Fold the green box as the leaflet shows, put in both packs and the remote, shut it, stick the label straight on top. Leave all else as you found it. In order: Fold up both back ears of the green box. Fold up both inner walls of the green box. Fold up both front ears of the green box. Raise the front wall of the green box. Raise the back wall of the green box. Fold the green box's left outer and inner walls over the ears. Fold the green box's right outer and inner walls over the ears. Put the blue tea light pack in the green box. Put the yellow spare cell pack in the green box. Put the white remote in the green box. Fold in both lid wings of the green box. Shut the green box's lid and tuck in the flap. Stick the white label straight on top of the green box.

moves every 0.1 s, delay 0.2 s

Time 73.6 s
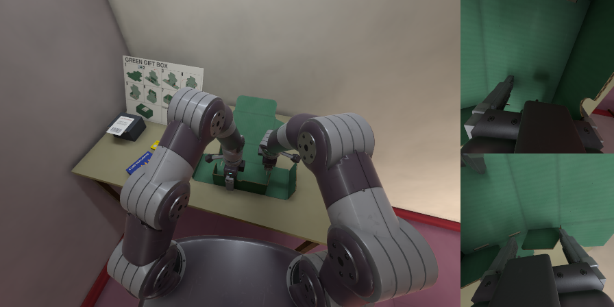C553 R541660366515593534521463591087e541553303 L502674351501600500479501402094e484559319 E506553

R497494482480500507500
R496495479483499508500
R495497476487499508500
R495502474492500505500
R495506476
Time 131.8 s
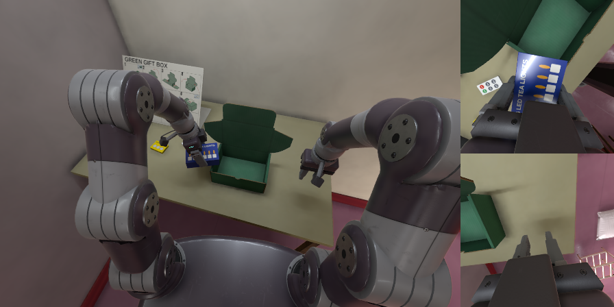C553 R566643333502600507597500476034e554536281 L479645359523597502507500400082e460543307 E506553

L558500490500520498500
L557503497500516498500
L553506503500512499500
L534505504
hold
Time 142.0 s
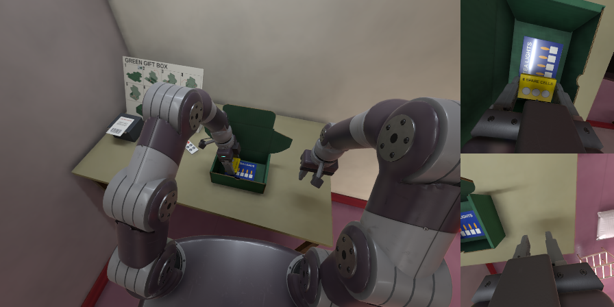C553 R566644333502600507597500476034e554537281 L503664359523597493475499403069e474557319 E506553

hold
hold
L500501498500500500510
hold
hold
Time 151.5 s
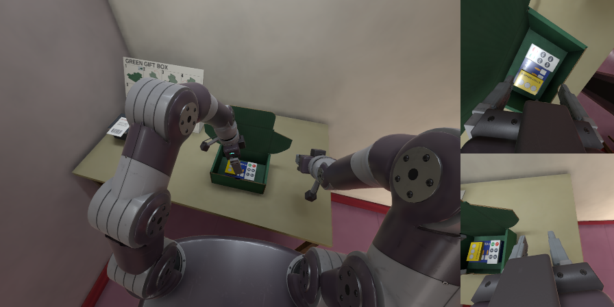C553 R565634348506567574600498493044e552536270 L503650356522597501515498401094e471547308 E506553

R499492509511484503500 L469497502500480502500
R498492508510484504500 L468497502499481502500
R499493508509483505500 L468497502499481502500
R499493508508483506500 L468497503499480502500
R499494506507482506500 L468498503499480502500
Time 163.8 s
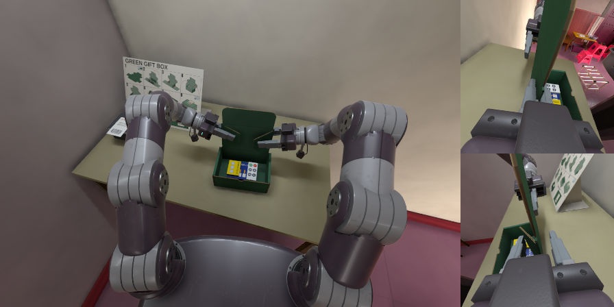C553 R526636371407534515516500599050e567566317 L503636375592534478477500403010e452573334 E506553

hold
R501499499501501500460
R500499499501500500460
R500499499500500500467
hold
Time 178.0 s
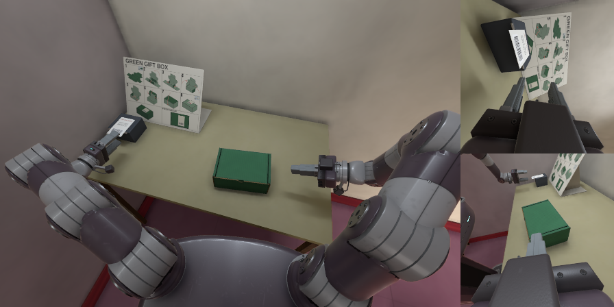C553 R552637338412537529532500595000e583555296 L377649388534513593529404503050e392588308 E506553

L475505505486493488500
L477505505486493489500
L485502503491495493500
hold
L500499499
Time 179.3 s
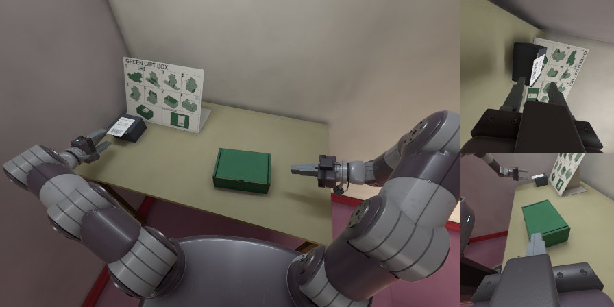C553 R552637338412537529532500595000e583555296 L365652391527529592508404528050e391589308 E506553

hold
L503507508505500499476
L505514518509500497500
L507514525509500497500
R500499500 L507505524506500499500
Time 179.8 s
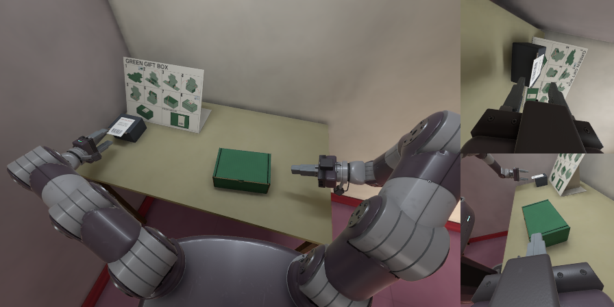C553 R552637338412537529532500595000e583555296 L366655394528523593506403522025e391595311 E506553

L506500515
hold
hold
hold
L500499500500500500474
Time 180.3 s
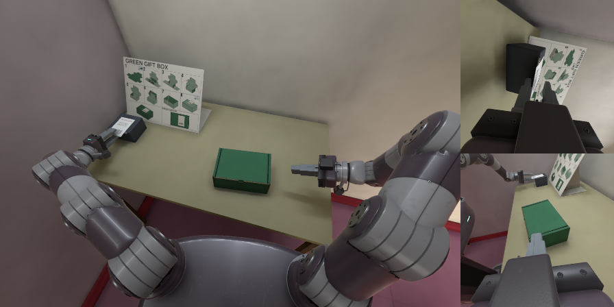C553 R552637338412537529532500595000e583555296 L368656401528518594505402517026e392602314 E506553

hold
L501498499
hold
L501497499
L501492501497500500500
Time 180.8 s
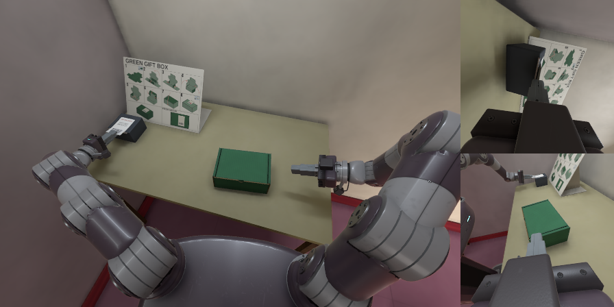C553 R552637338412537529532500595000e583555296 L368656401528518594505402517000e392601314 E506553

L502485503495500501500
L504475508493500502500
L504468511492500503500
L503462509493500503500
L502464505496500501500
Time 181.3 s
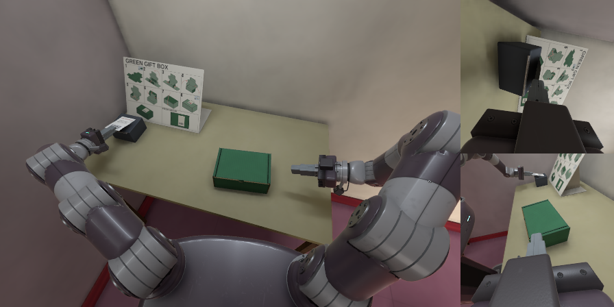C553 R552637338412537529532500595000e583555296 L368648404528527592508404526000e395592315 E506553

L501476501498500500500
hold
L501498499
hold
hold
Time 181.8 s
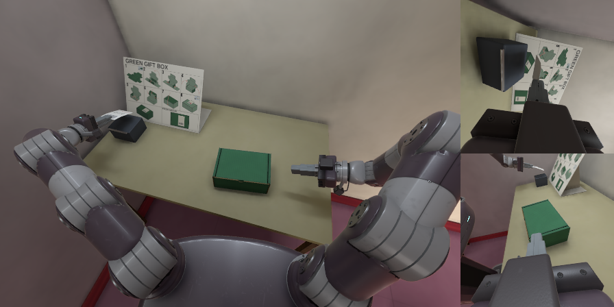C553 R552637338412537529532500595000e583555296 L369638406527531591509405530000e397584314 E506553

hold
B496500501
B483501503
B467502507
B454503510
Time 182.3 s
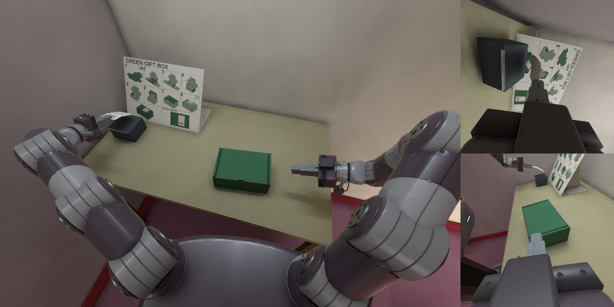C553 R552638337412537529532500595000e583555294 L369639405527532591509405530000e397584312 E506553

B450504511
B454504510
B466502507
B484501503
hold
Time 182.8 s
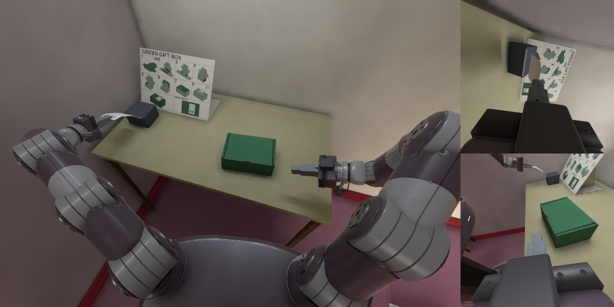C552 R552637339412537530532499595000e584555299 L369637407527531591508405529000e398584317 E506553

hold
hold
hold
hold
hold
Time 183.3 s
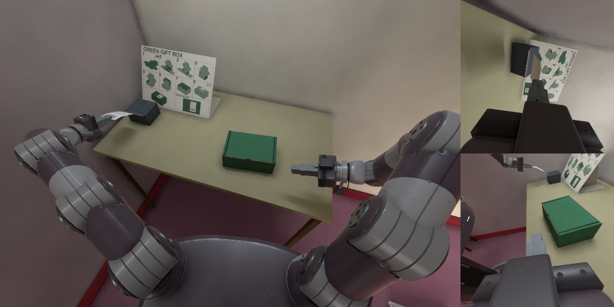C553 R552637338412537529532500595000e583555296 L369638405527531591509405530000e397584314 E506553

hold
R501500500
hold
hold
R499499505500501499500 L513487490501500500500
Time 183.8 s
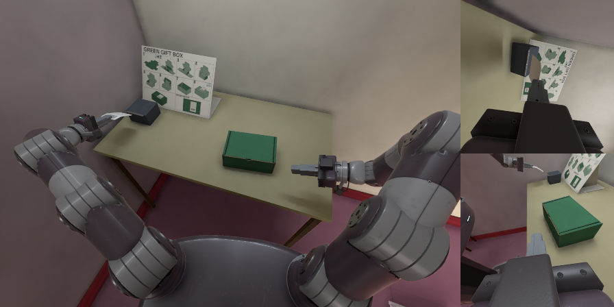C553 R552637338412537529532500595000e583555296 L369638406527531591509405530000e397584314 E506553

R497500512499502498500 L528478483501499500500
R497500515499502497500 L543481481501499500500
R498501515498503497500 L552493485501499500500
R497500515498503497500 L556500488501500500500
R496500515499503497500 L557502488501500499500
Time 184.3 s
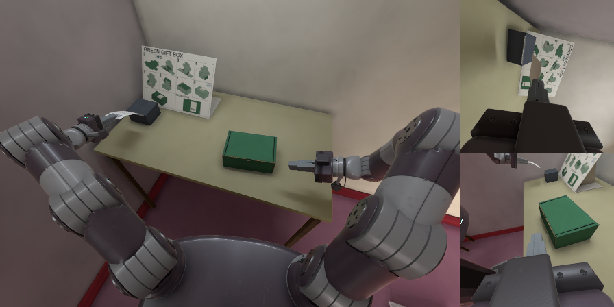C553 R550638344414541531534501594000e580554298 L384632399525529592508404528000e405568312 E506553

R496500515499503497500 L557502487501500499500
R496500515499503497500 L557502487502500500500
R496500515499502497500 L557502488
R496500515499502497500 L557502488501500500500
R497500515499503497500 L557502488501500499500
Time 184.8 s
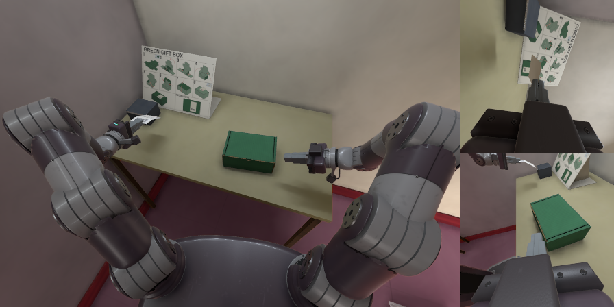C553 R548638352418547533538501592000e576553300 L412634394524527593507404526000e419559312 E506553

R497500515499503496500 L557502488501500499500
R496499515499503496500 L556502488502500500500
R495499515499503497500 L556502487502500500500
R496500514499503497500 L555502487
R496500514498503497500 L556502488501500499500
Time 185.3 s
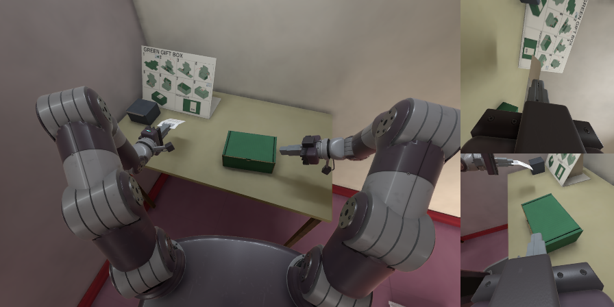C553 R546639360423552536543501590000e573553303 L441635388523524594506403523000e435555315 E506553

R497500515498502497500 L556502488501499499500
R496500515499502497500 L555502488502499500500
R496500515499503497500 L555502488
R496499514499503497500 L554502488502500500500
R496499514499503497500 L555502488
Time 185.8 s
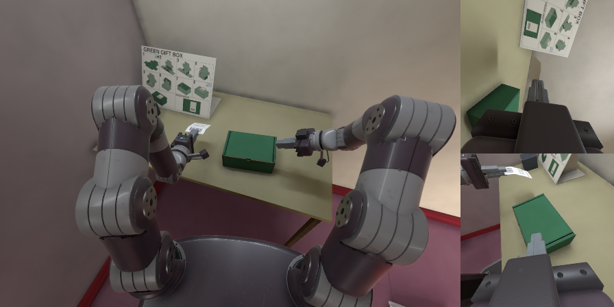C553 R543639369427558537546501589000e569553305 L470637382521522595505402521000e457556317 E506553

R496499515499503497500 L555502488501499499500
R495500515499503497500 L555502488501499499500
R495500515499502497500 L555502488502500500500
R496499514499502497500 L554502488502500500500
R496499515499503496500 L554501488
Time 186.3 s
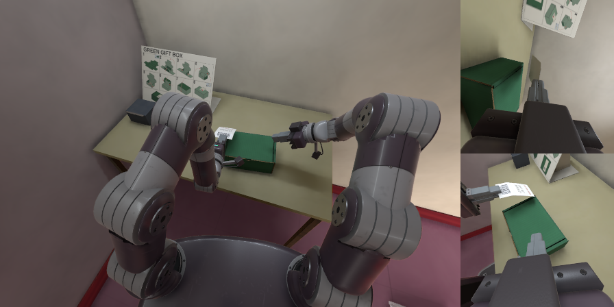C553 R541640377432562539550501586000e566554308 L498638376520519596504402519000e482559312 E506553

R495500514499503496500 L554502488501499499500
R495500513499502497500 L551502488
R497499509499502498500 L533501492501500500500
hold
L499499499
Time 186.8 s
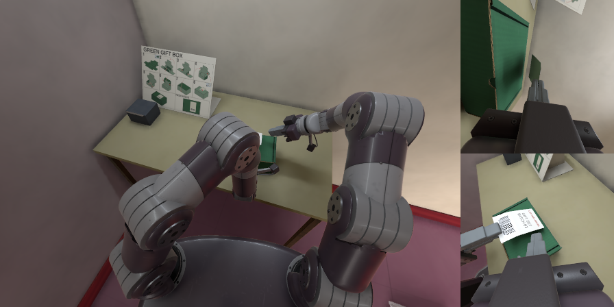C553 R539640384437567540554500584000e563555311 L524639371519518597503402517000e499563303 E506553

hold
hold
hold
hold
hold
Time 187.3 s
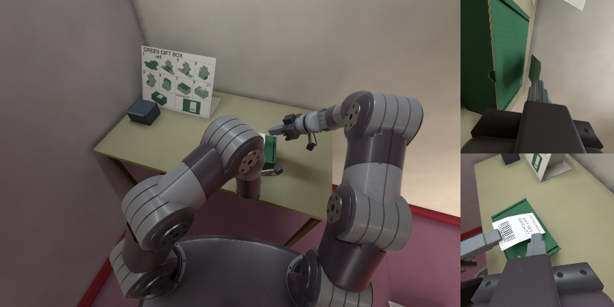C553 R540640384438567540554500584000e563555310 L524639371519517597504402517000e500563303 E506553

R498499499 L498499499
R497499499 L497499500
hold
hold
hold
R486505503 L501514495500499500500
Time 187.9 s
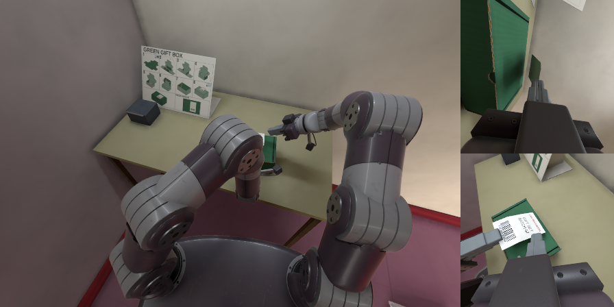C553 R539640384438567540554500584000e563555310 L523639371519517597504402517000e499563303 E506553

R472511507500499500500 L502528491500498500500e520526505
R464515510 L501530490e520528505
R467515509 L499522492e514521504
R478517505 L499512495
R491518501
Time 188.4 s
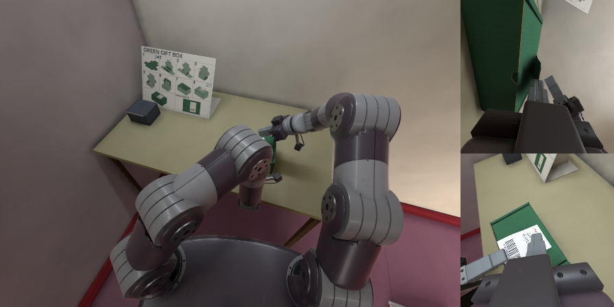C553 R527646388437567539553500585000e557559315 L524650368517517597503402517000e506572305 E506553

R498520499
R500520499
R500512499 L499499499
R500504499
R499504498
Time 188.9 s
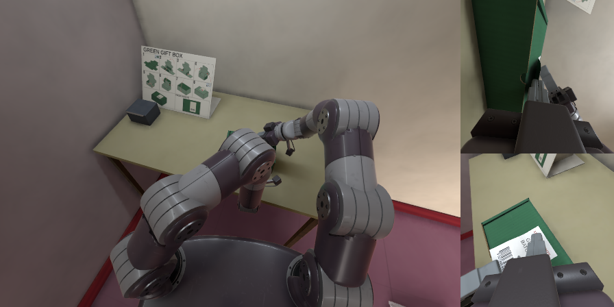C553 R525654389437566540553500585000e556564319 L524651368518518597503402517000e507573305 E506553

hold
L499499499501500500512
L499497499502500500500
L499496499504500499500
hold
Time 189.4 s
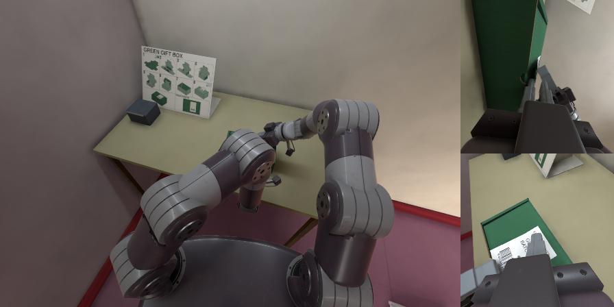C553 R525654389437566540553500585000e556565319 L524651368518516597503401516012e507574306 E506553

L499499498
L498500492
L497499485
L496499481
R499502498 L493497482
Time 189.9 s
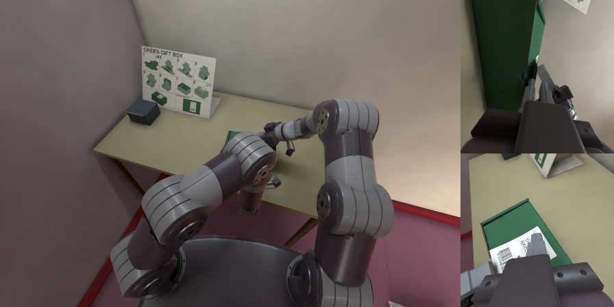C553 R525654389437566540553500585000e556565319 L524651365518514597502401514012e508575304 E506553

R499495496 L477488491500499500500
R498488491 L459478501500497500500
R495487481 L446477508500492500500
R493495472 L440481510500488500500
R495508477 L439484511501485500500
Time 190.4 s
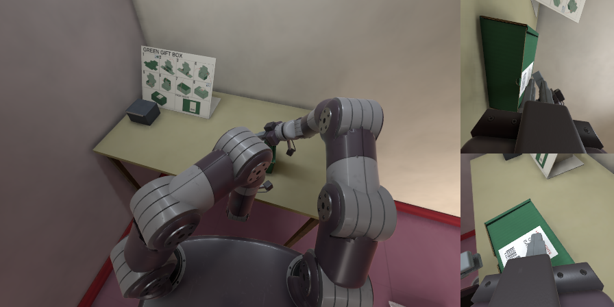C553 R524651385437567540554500584000e556561315 L509644361514514598502401514012e501568303 E506553

R498516489 L439486512501483500538
R500513497 L439488513500483500500
R500503499 L442488511500484500500
R498495495 L462492506500489500500
R497487491 L484496502
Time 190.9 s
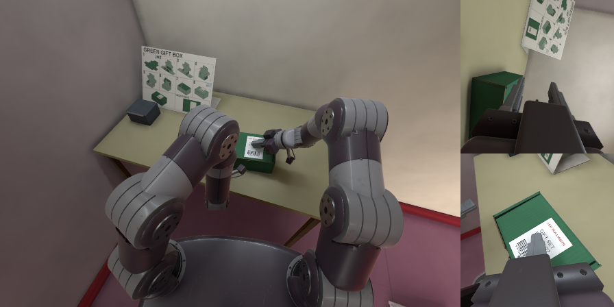C553 R523654379437566540553500585000e556561315 L479637368488514598498401514050e487561310 E506553

R497486482
R496495473
R496509478
R497517489
R499514496
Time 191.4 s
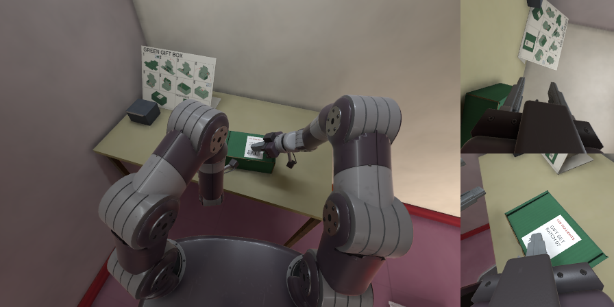C553 R522652371437567540554500584000e555556310 L475636368483514598497401514050e485560311 E506553

hold
R499505498
hold
hold
hold
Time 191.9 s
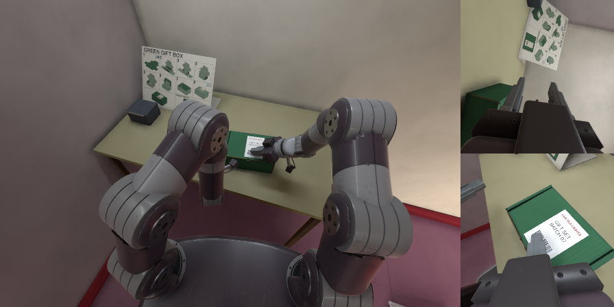C553 R522655370437566540553500585000e555557311 L475637369483514598497401514050e485560311 E506553

hold
L500500500
L501500500
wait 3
R508484497
R519466495
R535463493
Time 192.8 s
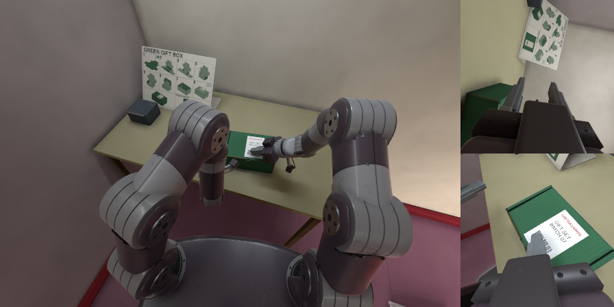C553 R522655370437566540553500585000e555556310 L476637369483514598497401514050e485560311 E506553

R547476489
R554484489 L500499499
R556487490500499500540
R556488489500500500540
R552489489500500500540
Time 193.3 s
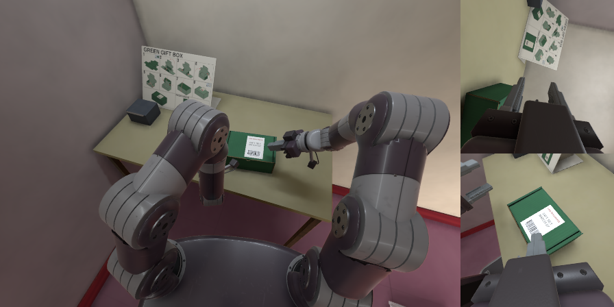C553 R543641366437567540553500585000e566549301 L475637369483514598497401514050e485560311 E506553

R534492492500500499514
hold
hold
R499499500
hold
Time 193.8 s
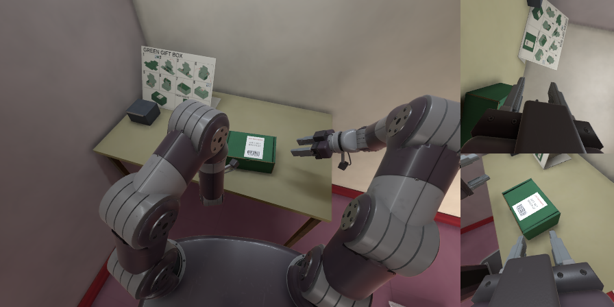C553 R560638362437567540553500585050e573549298 L475637369483514598497401514050e485560311 E506553

hold
hold
hold
hold
hold
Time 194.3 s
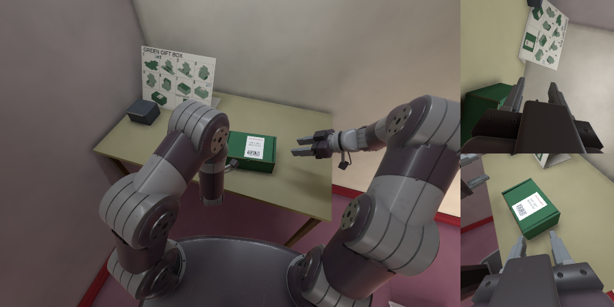C553 R560638362437567540553500585050e573549298 L475637369483514598497401514050e485560311 E506553

hold
hold
hold
hold
hold
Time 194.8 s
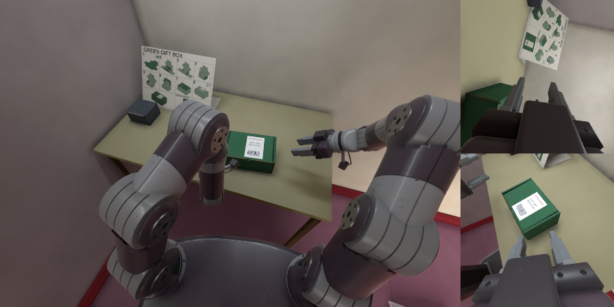C553 R560638362437567540553500585050e573549298 L475637369483514598497401514050e485560311 E506553

done
